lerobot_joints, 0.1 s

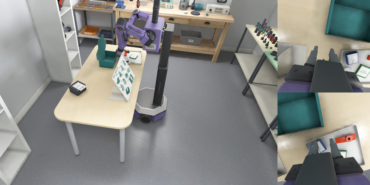R joints 90 39 65 123 -98 -81 114, 409 -99 134, 26 1 -96, 3 -100 0, 40. L joints 126 17 28 128 -101 -41 123, 398 142 134, 26 1 -97, 4 -100 0, 40. Torso joints 799. Base. Camera -131 1954 1315, 11 -74 -66, -98 -19 6
{"right_j1.pos": 89.7, "right_j2.pos": 38.9, "right_j3.pos": 64.8, "right_j4.pos": 122.9, "right_j5.pos": -97.5, "right_j6.pos": -81.1, "right_j7.pos": 113.9, "right_grip.pos": 43, "left_j1.pos": 125.7, "left_j2.pos": 16.6, "left_j3.pos": 27.5, "left_j4.pos": 127.9, "left_j5.pos": -100.9, "left_j6.pos": -40.5, "left_j7.pos": 123.4, "left_grip.pos": 43, "t1.pos": 798.6, "forward.pos": 0.0, "left.pos": 0.0, "turn_left.pos": 0.0}

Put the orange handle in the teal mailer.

{"right_j1.pos": 89.7, "right_j2.pos": 38.9, "right_j3.pos": 64.8, "right_j4.pos": 122.8, "right_j5.pos": -97.4, "right_j6.pos": -81.1, "right_j7.pos": 113.7, "right_grip.pos": 43, "left_j1.pos": 125.7, "left_j2.pos": 16.6, "left_j3.pos": 27.5, "left_j4.pos": 127.8, "left_j5.pos": -100.7, "left_j6.pos": -40.4, "left_j7.pos": 123.1, "left_grip.pos": 43, "t1.pos": 798.7, "forward.pos": -0.4, "left.pos": 0.0, "turn_left.pos": 0.0}
